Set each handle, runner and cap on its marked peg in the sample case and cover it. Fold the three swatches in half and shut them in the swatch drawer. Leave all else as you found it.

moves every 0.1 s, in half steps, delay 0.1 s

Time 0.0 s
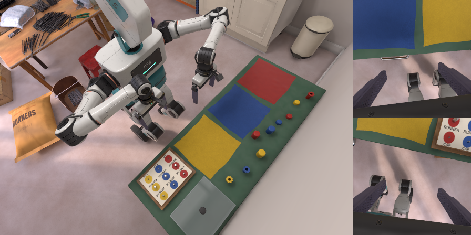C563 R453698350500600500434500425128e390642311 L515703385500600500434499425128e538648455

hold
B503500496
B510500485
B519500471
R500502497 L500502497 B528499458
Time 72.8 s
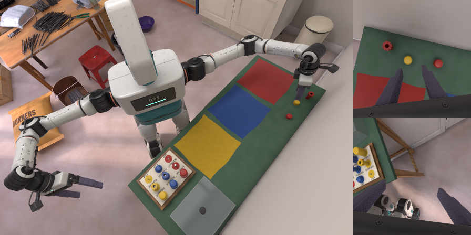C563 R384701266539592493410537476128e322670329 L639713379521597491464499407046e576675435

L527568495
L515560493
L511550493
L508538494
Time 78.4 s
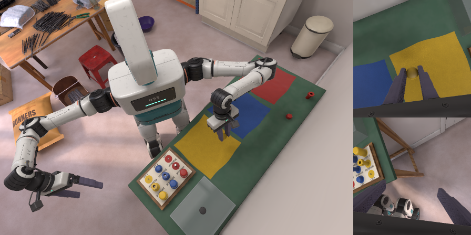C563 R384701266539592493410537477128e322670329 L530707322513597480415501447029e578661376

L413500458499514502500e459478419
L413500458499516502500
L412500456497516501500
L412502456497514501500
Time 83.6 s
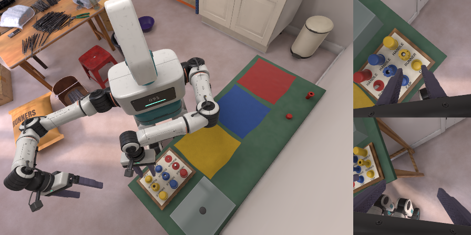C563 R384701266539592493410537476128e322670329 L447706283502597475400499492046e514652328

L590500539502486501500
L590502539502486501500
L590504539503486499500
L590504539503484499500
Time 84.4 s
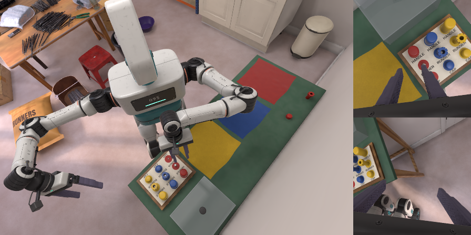C563 R384701266540592493410537476128e322670329 L489705301507597476405499469046e554654345

L590502539502486501500
L590500539503484499500
L588500538501484498500
L588502538501486498500
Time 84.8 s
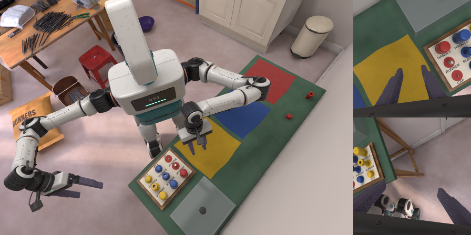C563 R384701266539592493410537476128e322670329 L509705310510597478409499458046e569657360

L590502539501486498500
L590500539503486499500e542512583
L588500538503486499500
L588502538500486500500
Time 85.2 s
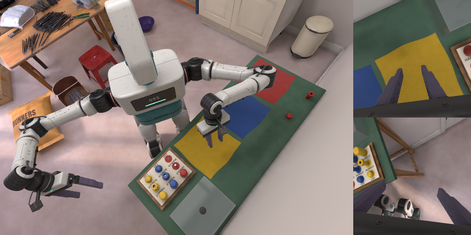C563 R384701266539592493410537476128e322670329 L526705318512597479413500450046e577660374

L591502537500484500500
L590500539501484498500
L588500538501486498500
L588500538501486498500
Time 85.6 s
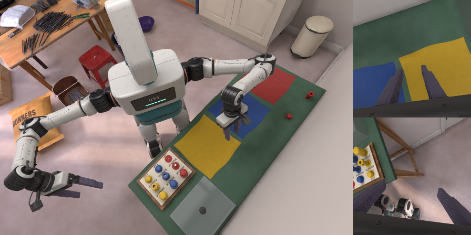C563 R384701266539592493410537476128e322670329 L549706327514597480421499439046e583666398

L590500539501486498500
L590500539500484500500
L588502538500484500500
L588502538501486498500
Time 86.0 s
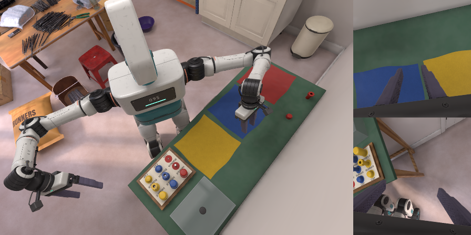C563 R384701266539592493410537477128e322670329 L569706336516597482428499431046e582670414

L590500539501486498500
L588500538503486499500
L588500538501486498500
L588500538501484498500
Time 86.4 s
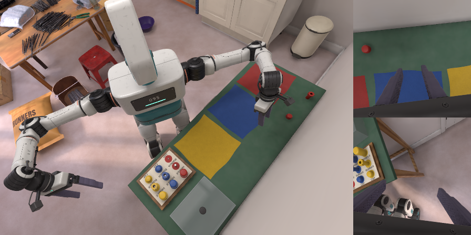C563 R384701266539592493410537477128e322670329 L589706345518597485436500424046e580672424

L590500539501484498500
L588502538501486498500
L588502538500486500500
L587506536501486498500
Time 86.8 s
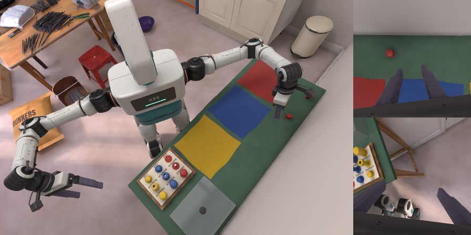C563 R384701266539592493410537476128e322670329 L609706353520597487445500417046e579673428

L578530526499488497500
L565554515499492497500e499508508
L543566505e500508506
L523566495e500504506
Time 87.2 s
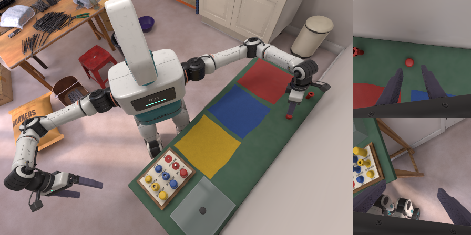C563 R384701266539592493410537477128e322671329 L625715359521597488451500413046e578674429

L513560492e501502504
L509550493
L506536494
L503526497
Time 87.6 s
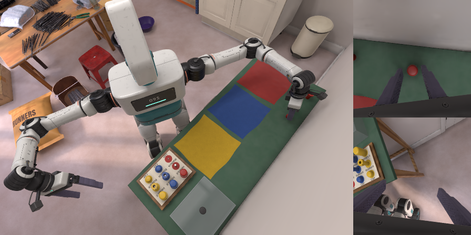C563 R384701266539592493410537477128e322671329 L628727357521597488451500413046e578674430

L503514499
hold
hold
hold
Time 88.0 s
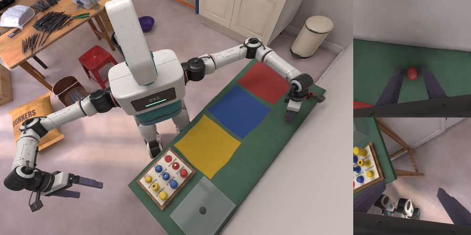C563 R384701266539592493410537477128e322671329 L628730357521597488451500413046e578675430

L500498500500500500493
hold
hold
L498500499500500500493
hold
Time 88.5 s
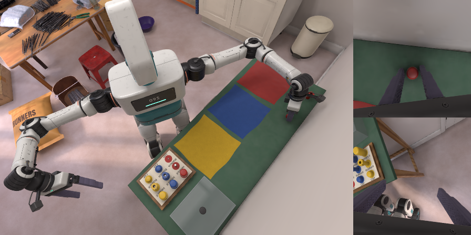C563 R384701266539592493410537476128e322671329 L628729357521597488451500413031e578675430

L500500500500500500493
hold
hold
hold
L500502500500500500493
L500502500500500500504
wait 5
L500484500
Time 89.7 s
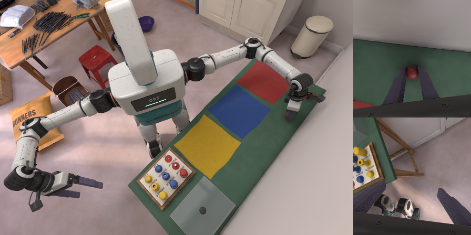C563 R384701266539592493410537476128e322671329 L628729357521597488451500413029e578674430

L500464500
L501442498
L497428497
L477424492500502500500
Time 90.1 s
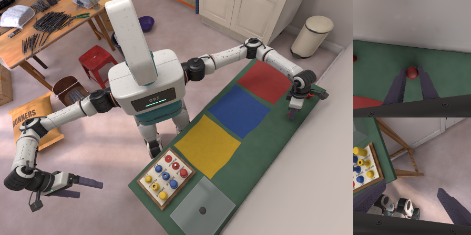C563 R384701266539592493410537477128e322671329 L628722357521597488451500413029e579674429

L456430486500506500500
L433454478500510500500
L417482472500514500500
L409496469502516501500
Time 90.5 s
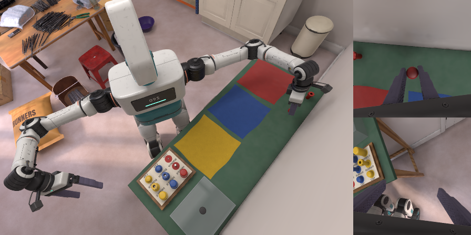C563 R384701266539592493410537477128e322671329 L617707353521597486446500416029e579673426

L407500469501518503500
L407502469499518502500
L405502468499518502500
L405502468499518502500
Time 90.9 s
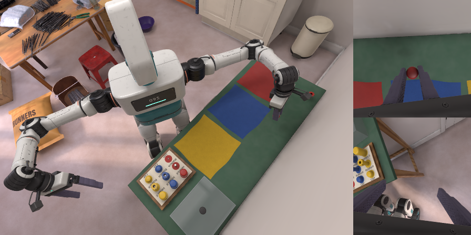C563 R384701266539592493410537477128e322671329 L596707346520597484436501423029e580673424

L407502469499516502500e508490471
L407500469501516503500e507488464
Re501496503 L407500469501518503500e509486458
L407500469499518502500e506488453
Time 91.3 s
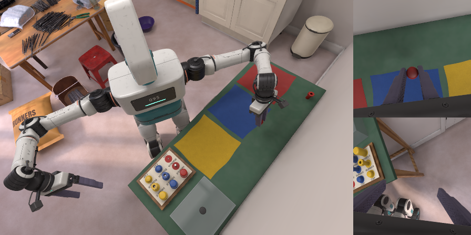C563 R384701266539592493410537477128e322670329 L575707339517597482426501433029e582671416

L407500469499516502500e506484447
L407500469499516502500
L407500469500518500500
L407500469500518500500
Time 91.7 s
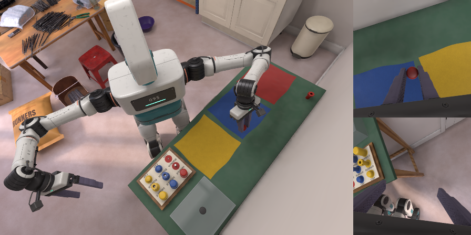C563 R384701266539592493410537477128e322670329 L554707332515597480418500443029e583667402

L407500469499516502500
L407500469499516502500e488476421
L407500469499518502500e480474419
L407500469499518502500e473476416
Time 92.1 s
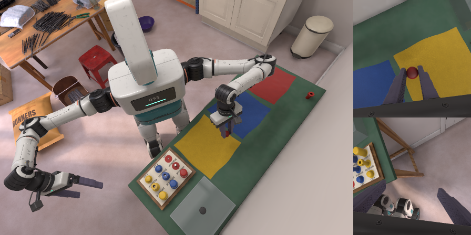C563 R384701266539592493410537477128e322670329 L533707325512597478411501454029e580662383

L407500469499516502500e467478414
L407500469499516502500e457478412
L406500471499518502500e451480417
L407500469499518502500
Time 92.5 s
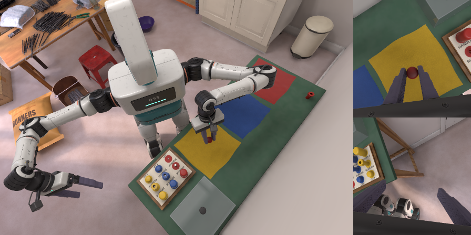C563 R384701266539592493410537476128e322670329 L515707319509597477407501464029e574658368

L407500469499516502500
L408500471500516500500
L408500471500518500500
L407500469499518502500
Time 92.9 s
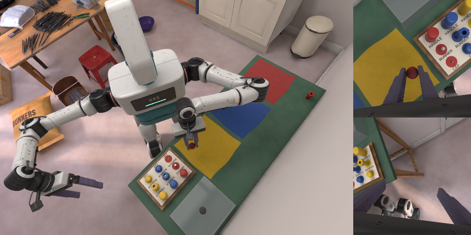C563 R384701266539592493410537477128e322670329 L494707313506597477403501476029e560654351

L409502469499516502500
L417504472497516501500e435492457
L428510476497514501500e444496467
L449526484499508502500e459504477
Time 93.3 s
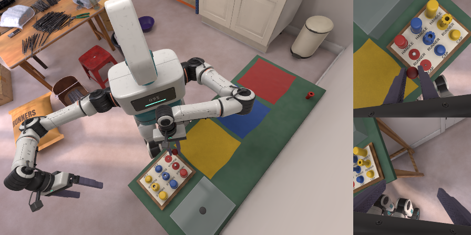C563 R384701266539592493410537477128e322670329 L472708305503597476400501490029e541652337

L469542491499504502500e478518484
L487544495
L496540499
L500530500500500500500
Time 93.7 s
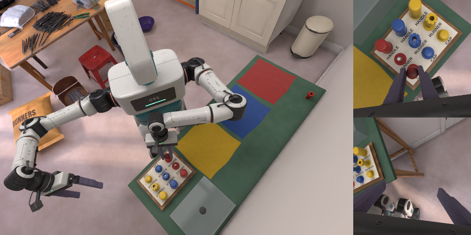C563 R384701266539592493410537477128e322670329 L466717303501597476400500493029e539657334

L502522501
hold
L500502500
hold
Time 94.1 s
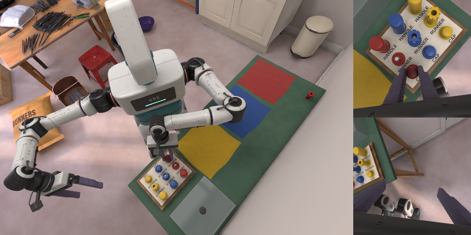C563 R384701266539592493410537477128e322670329 L466721303502597476400500493029e539658334

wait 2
L498502499
L498506499
L500510500
L500510500
L500510500
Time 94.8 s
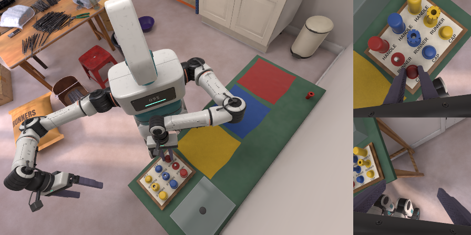C563 R384701266539592493410537477128e322670329 L466722303502597475400500493029e538659333

L499512502
L499512502
L500508500
hold
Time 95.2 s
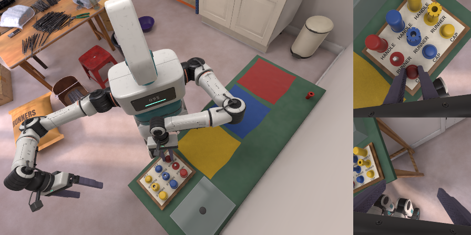C563 R384701266539592493410537477128e322670329 L466724303502597476400500493029e538660333

hold
L500502500500500500517
hold
hold
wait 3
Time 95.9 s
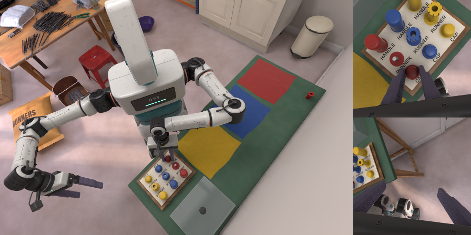C563 R384701266539592493410537477128e322670329 L466725303502597475400500493046e538660333

hold
hold
L501482503
L501462504
L500444506
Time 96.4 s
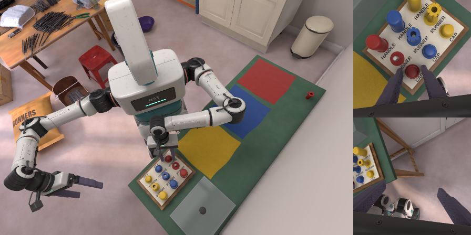C563 R384701266539592493410537477128e322670329 L466721304502597475400500493046e539658334

L503432510
L523430519500496500500
L546440527500492500500
L569466533501488498500
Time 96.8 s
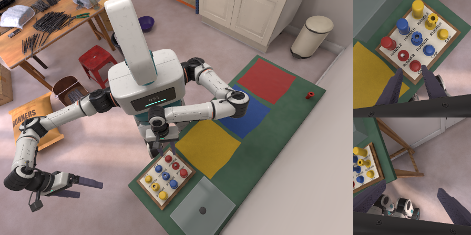C563 R384701266539592493410537476128e322670329 L471706308502597475400500490046e543651338

L586492537499484497500
L593502538498484499500
L593502538500484500500
L592500539501482498500
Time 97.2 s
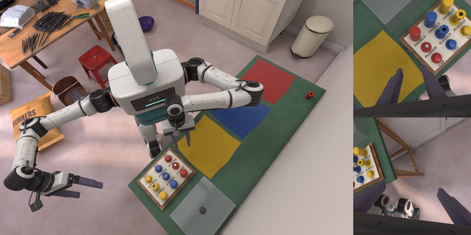C563 R384701266539592493410537476128e322670329 L488705315505596474402500480046e555652347

L592500539501482496500e563504574
L590500539501482498500
L590502539501482498500
L592502539501484498500
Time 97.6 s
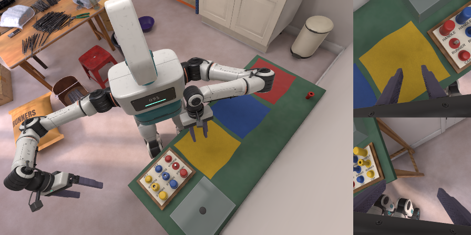C563 R384701266540592493410537476128e322670329 L511705325510596475406500465046e573656368

L592500539499484497500
L592500539499482497500
L593500538501482498500
L593502538501482498500
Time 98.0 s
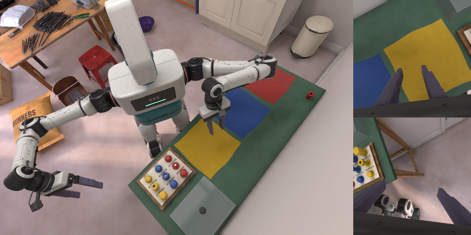C563 R384701266540592493410537476128e322670329 L532705334513596476411501453046e582663391

L592502539499482497500
L592500539499484497500
L592500539501484498500
L592500539501482498500
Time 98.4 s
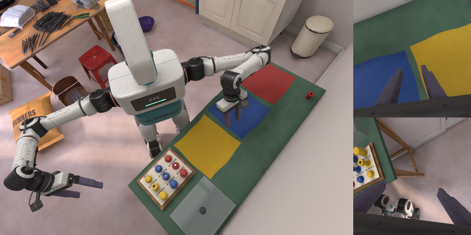C563 R384701266539592493410537476128e322670329 L553705343517596477418501442046e582669414

L590500539499482497500
L590500539499482497500
L592502539499482497500
Re498500499 L592500539499482497500e479520552
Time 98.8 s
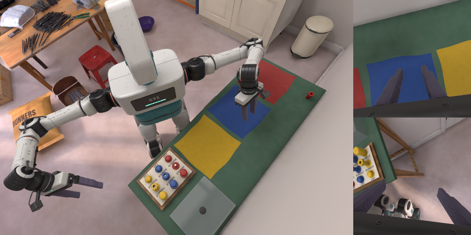C563 R384701266539592493410537477128e322670329 L573706352521595479427501432046e578674431

L592500539499484497500
L590500539499484497500
L590500539501482498500
L592500539501482498500
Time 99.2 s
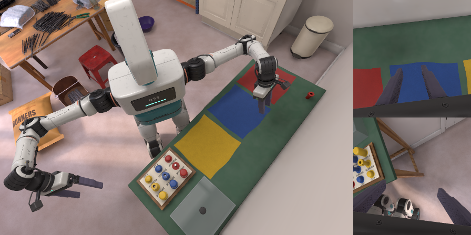C563 R384701266539592493410537476128e322670329 L591706360524595480435501424046e575676438

L592502539499482497500
L590500539499482497500e494506511
L590500539499482496500e497506503
L591500537499484496500e500502500
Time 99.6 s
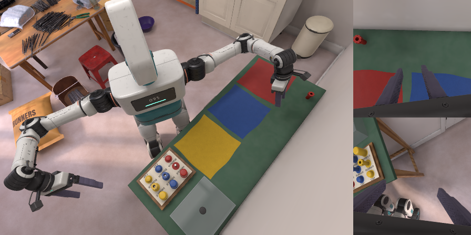C563 R384701266539592493410537477128e322671329 L611706369527595484446501416046e572677442

L593500538499484497500e501498498
L593500538499482497500e505498493
L591500537499482497500e510492484
L591500537499484497500e511494481
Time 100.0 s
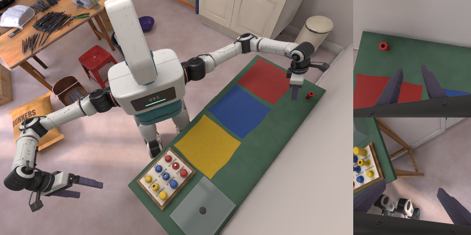C563 R384701266539592493410537477128e322670329 L634706379530595487459500409046e573677440

L592502535499484496500e513492475
L588514532499484496500e514492473
L580530525499486497500e514494473
L560548511
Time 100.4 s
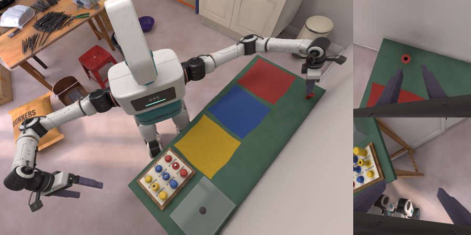C563 R384701266539592493410537476128e322670329 L654710387531594490470500405046e576675434

L539558497
L527556490
L520548492
L513536494
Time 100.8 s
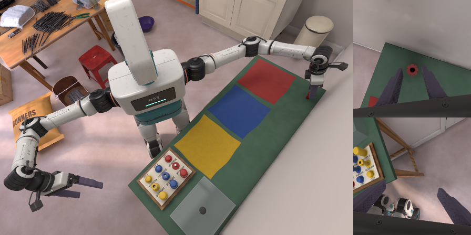C563 R384701266539592493410537477128e322670329 L661722386532594490470500405046e577675432

L508524496
L503512497
hold
hold
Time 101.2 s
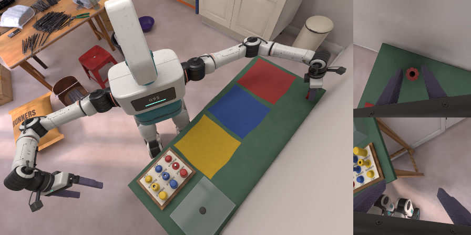C563 R384701266539592493410537477128e322670329 L662725385533594490470500405046e577675432

hold
L500500500500500500493
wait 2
L500500500500500500493
L500500500500500500493
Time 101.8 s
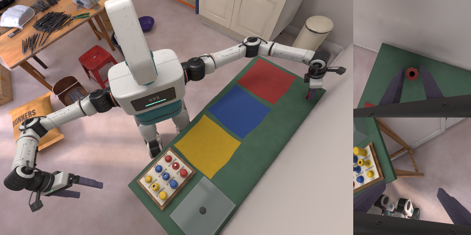C563 R384701266539592493410537476128e322670329 L662725385533594490470500405039e577675432

L500498500500500500493
L500498500500500500493
L500500500
hold
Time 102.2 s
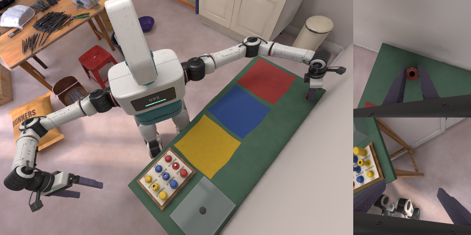C563 R384701266539592493410537477128e322670329 L662725385533594490470500405029e577675432

L500500500500500500493
L500500500500500500504
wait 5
L500484500
L500464500
L500442500
L497430497
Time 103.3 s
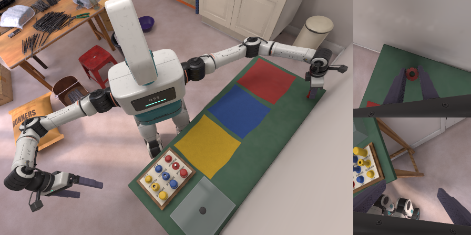C563 R384701266539592493410537477128e322670329 L662721386533594490470500405029e578674431

L478426490500502500500
L459430479500506500500
L437454469502510501500
L421482461502514501500
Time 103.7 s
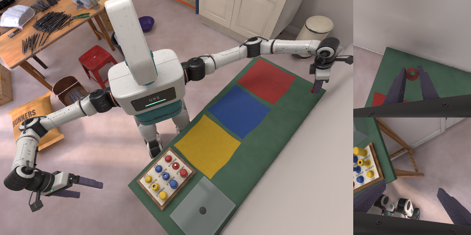C563 R384701266539592493410537477128e322670329 L655704382533594488467500406029e578673430

L413496458500516500500e487510531
Re499504497 L411502457499518502500e489514524
L412502456499518504500
L411502453499516504500
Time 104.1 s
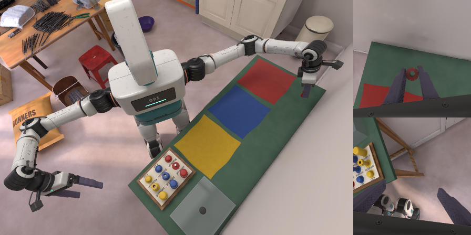C563 R384701266539592493410537477128e322671329 L636703373532594485456501410029e576676436

L410504455499516502500
L412504456499518502500
L412502456499518504500
L410502455501518504500
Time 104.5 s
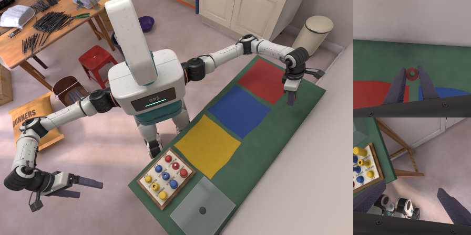C563 R384701266539592493410537477128e322671329 L617703363530594481445501417029e575676437

L410502455501518503500
L412502456499516502500
L412500456499516502500
L412500456499518502500
